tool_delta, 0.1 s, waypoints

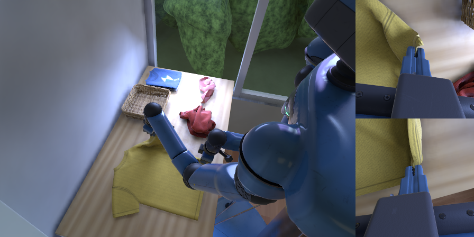R 154 983 602, -12 98 14, 33 -10 94, 2. L -94 944 734, -5 97 24, 54 -18 82, 3. Base. Camera 1036, 2 75 66, 100 -3 0

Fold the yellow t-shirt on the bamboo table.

R499485498493503500499 L492454482480506479498 B500500500
